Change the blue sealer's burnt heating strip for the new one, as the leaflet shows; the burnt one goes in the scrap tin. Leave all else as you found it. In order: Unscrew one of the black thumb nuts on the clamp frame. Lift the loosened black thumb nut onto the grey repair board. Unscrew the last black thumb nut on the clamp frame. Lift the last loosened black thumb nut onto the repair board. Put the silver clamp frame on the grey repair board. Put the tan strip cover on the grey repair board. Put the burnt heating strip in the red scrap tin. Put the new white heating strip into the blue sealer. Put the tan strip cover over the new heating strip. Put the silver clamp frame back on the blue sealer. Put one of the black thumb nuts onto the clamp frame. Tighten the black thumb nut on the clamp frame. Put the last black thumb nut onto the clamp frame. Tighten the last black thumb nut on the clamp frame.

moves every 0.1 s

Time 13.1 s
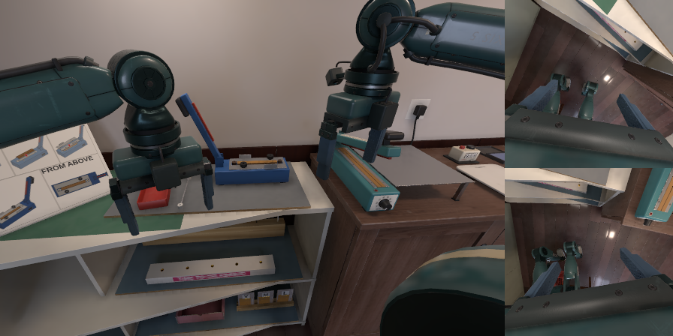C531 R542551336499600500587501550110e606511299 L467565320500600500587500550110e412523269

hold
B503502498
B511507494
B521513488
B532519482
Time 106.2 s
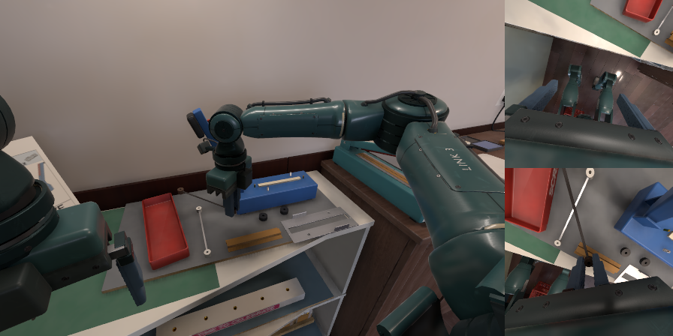C531 R487591348501600500550500587015e562530336 L455565279500600500587500550110e388522247

R454515474499524501500
R453514475499524501500
R452510478500522501500e454499500
R451501484500520500500e453496496
R452495491500517500500e455498493
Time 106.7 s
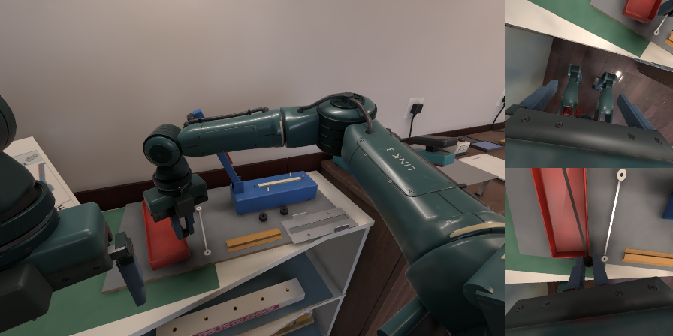C530 R461596337501600499580499559015e537530337 L455565280500600500587500550110e388522247

R462503497500513501500e463503493
R474514502500510501500e474508495
R486518503500507501500e487510498
R495515502500504500500e495506499
R500509501500502500500e499503500
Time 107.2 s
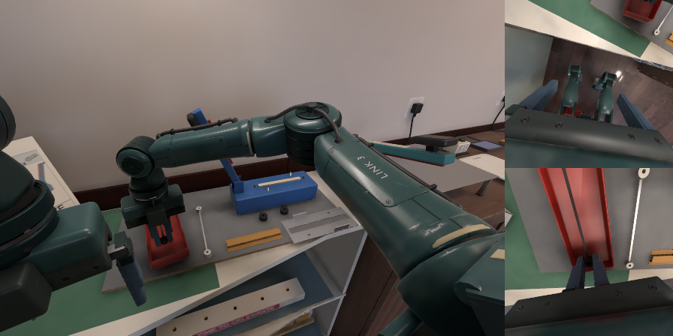C531 R450602337501600499588500547015e524534334 L455565279500600500587500550110e388522247

Re501500500
hold
hold
R501506502
R501513504
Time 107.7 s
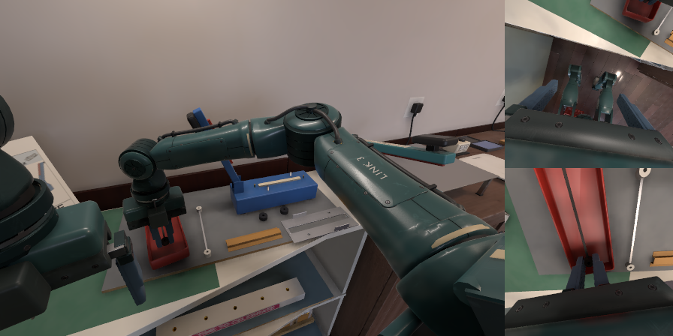C530 R451604338501600499588500547015e524534334 L455565279500600500587500550110e388522247

R501516503
R500514501
R500511500
R500508500
hold
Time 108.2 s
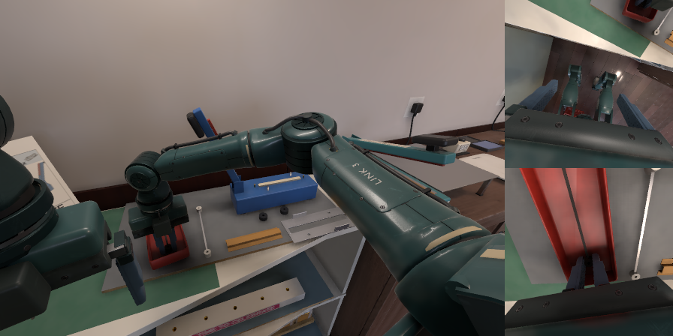C531 R451610338501600499588500547015e524538335 L455565279500600500587500550110e388522247

hold
hold
R500500500500500500511
hold
hold
hold
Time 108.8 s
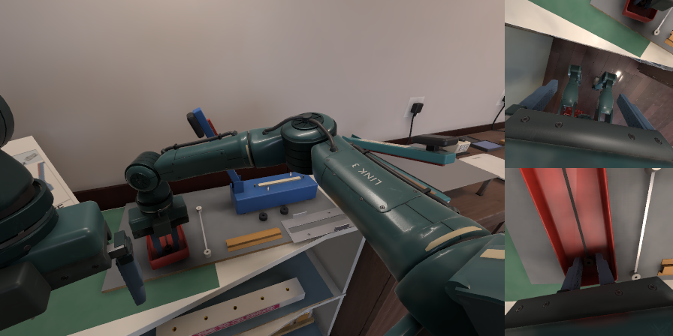C531 R451610338501600499588500547026e524538335 L455565279500600500587500550110e388522247

R500495500
R500487500
R502479501501501500500
R504474503
R514475510500503500500
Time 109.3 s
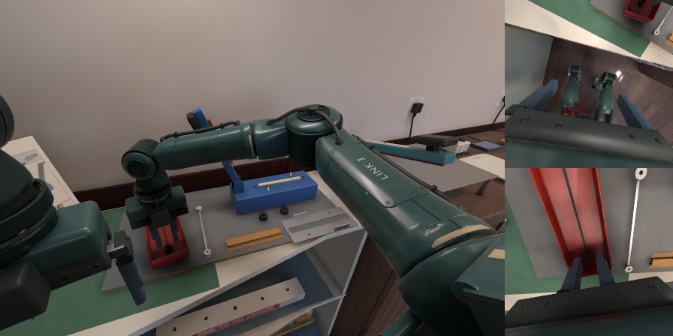C531 R452602339500600500589500546026e525534335 L455565279500600500587500550110e388522247

R529483520499506500500
R536494526500508500488e534493506
R533504525500508500500
R524510518500506500500
R514514510500503500500
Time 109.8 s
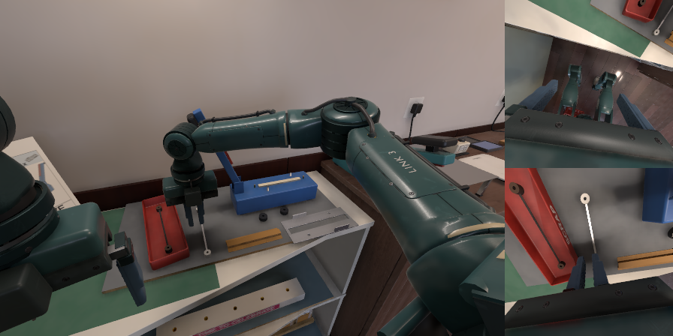C530 R466599350500600500594500535014e540533337 L455565280500600500587500550110e387522247

R505511504
R501505501
hold
R500500500
hold
R501503501500501500500
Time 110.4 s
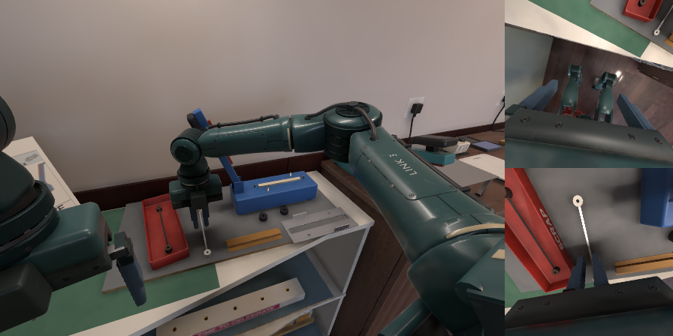C531 R469603351500600500594500534014e541534338 L455565279500600500587500550110e388522247

R501508502
R501513502
R501516502
R501515501500500499500
R500511500
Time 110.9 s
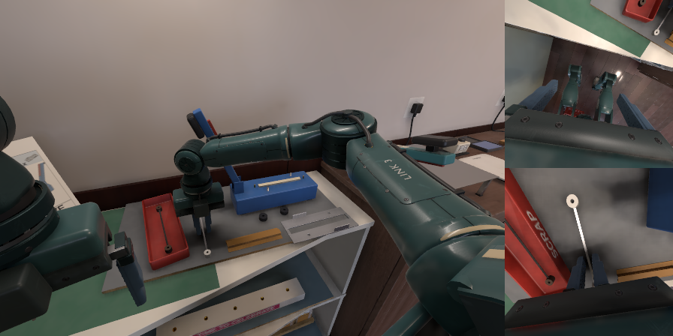C531 R469610352501600500594499533014e541538338 L455565279500600500587500550110e388522247

R499507500
hold
R500501500
R500500500500500501486
hold
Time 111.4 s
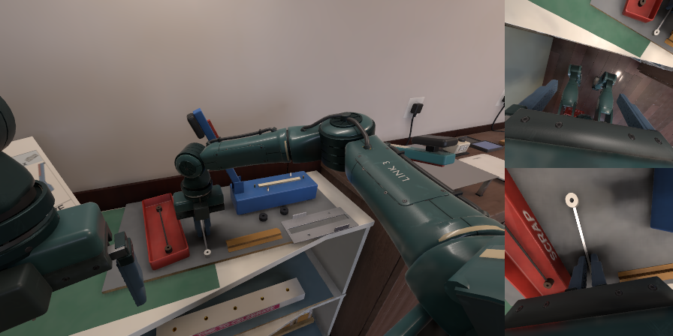C531 R469611352500600500594500533005e540539338 L455565279500600500587500550110e388522247

hold
hold
hold
hold
R502492499500497499500
R506485498500493499500
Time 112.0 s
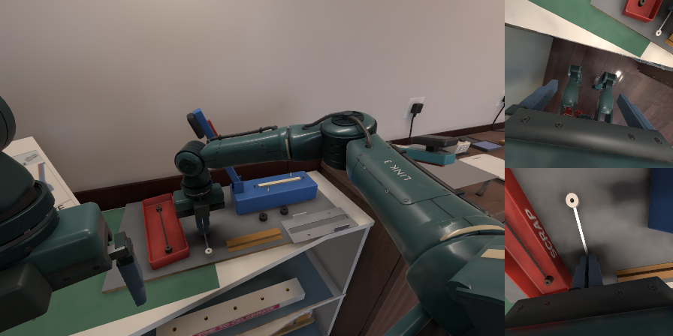C531 R470609352501600500593499536003e541538338 L455565279500600500587500550110e388522247

R520482494500487500500e521488500
R536484490500481500500e537488499
R546484492500476500500e549490496
R551484497500474499500
R552482503500472499500
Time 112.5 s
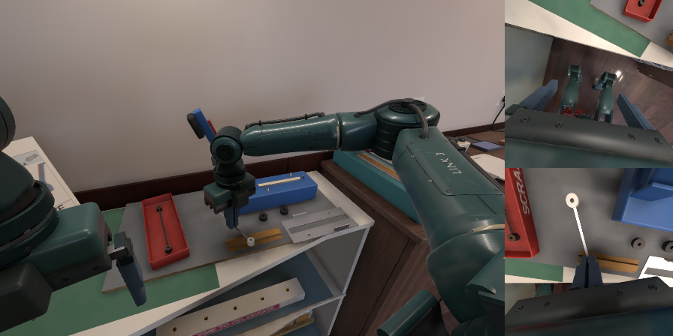C531 R491600349500600500571500570003e561533337 L455565279500600500587500550110e388522247

R551481508500470499500
R550479513500470499500
R549479516500469499500
R544481524500469499500e531500485
R539484533500470499500e518498490
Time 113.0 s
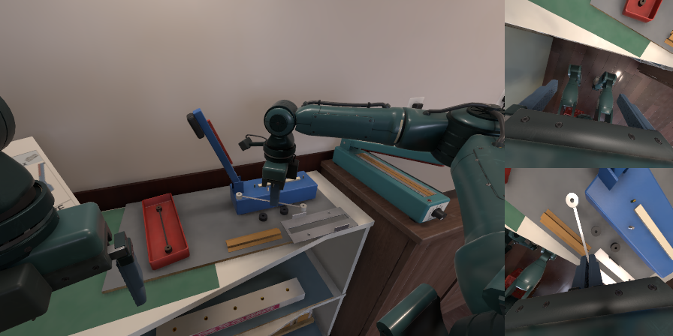C530 R517589359500600499521501598003e584533329 L455565279500600500587500550110e387522247

R529488542500473499500e505499497
R518492549501477499500e490497505
R510497552501480499500
R505501551502482499500
R503507542502484499500
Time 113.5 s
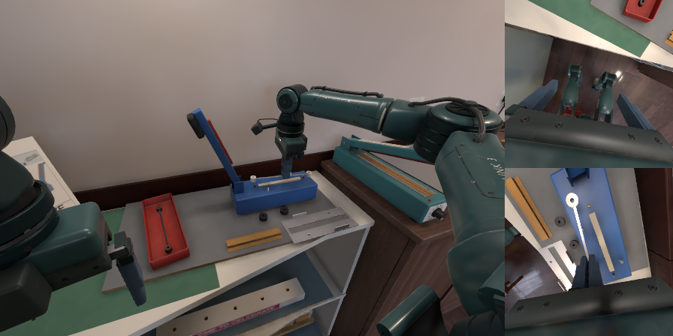C531 R525587384501600499481501598003e578533331 L455565279500600500587500550110e388522247

R501511531501486500500
R500512518501490500500
R499512507
R499507501501499500500
R500503500
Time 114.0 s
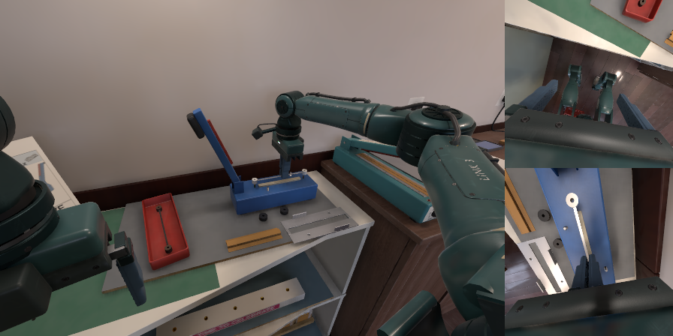C531 R525592391501600500470500595003e573535334 L455565279500600500587500550110e388522247

hold
hold
hold
R499502500
R499504501499499500500
R499505501
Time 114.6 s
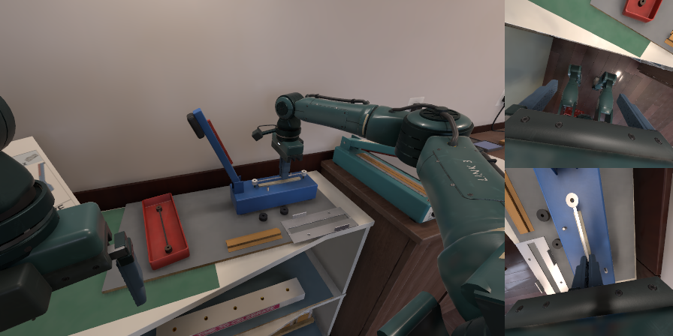C531 R524593391501600499469501595003e573536334 L455565279500600500587500550110e388522247

R500505500
R500504499
R500504500
R500505500
R500505500
